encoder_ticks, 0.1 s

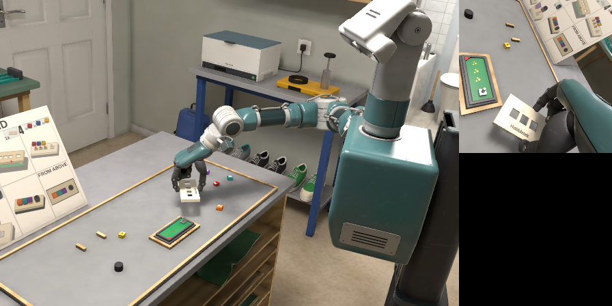R joints 54 68 -62 113 66 -54 16, 518 -215 78, -1 0 -100, 87 48 0, 32, tips 15 12 125, 15 75 125, 6 44 66, -10 41 59, -21 40 53. Torso joints 661. Base. Camera 90 878 762, 25 -87 -43, -95 -31 8
2664,2821,1338,3332,2802,1437,2230,32,15,12,125,15,75,125,6,44,66,-10,41,59,-21,40,53,661,0,0,2048

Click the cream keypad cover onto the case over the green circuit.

2656,2735,1333,3414,2577,1283,2581,18,15,20,124,16,68,124,6,44,67,-10,41,59,-21,40,53,661,0,0,2048
